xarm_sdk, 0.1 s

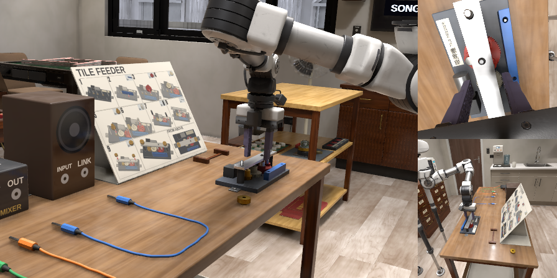R 595 -220 68, 0 0 -100, -99 14 0, 42. Base. Camera 275 961 373, 35 -91 -22, -93 -37 5
arm.set_servo_cartesian([595.5, -219.8, 68.0, 179.9, 0.2, -98.1])
arm.set_gripper_position(327)
base.move(0.0, 0.0, 0.0)

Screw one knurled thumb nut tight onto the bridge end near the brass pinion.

arm.set_servo_cartesian([593.1, -207.4, 91.0, 179.9, 0.2, -93.1])
